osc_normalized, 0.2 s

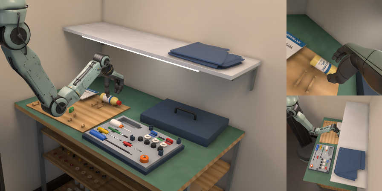R 485 447 892, -1 0 -100, 65 76 -1, 59, tips 19 17 148, 31 95 150, 8 95 150, -13 48 79. Base. Camera 467 -1253 1625, 11 91 -40, 99 -9 6

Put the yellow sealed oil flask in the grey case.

[-0.022, 0.033, -0.025, 0.005, -0.011, 0.000, -0.02, 0.000, 0.000, 0.000, 0.000, 0.000, 0.000, 0.000, 0.000, 0.000, 0.000, 0.000, 0.000, 0.000, 0.000, 0.000]
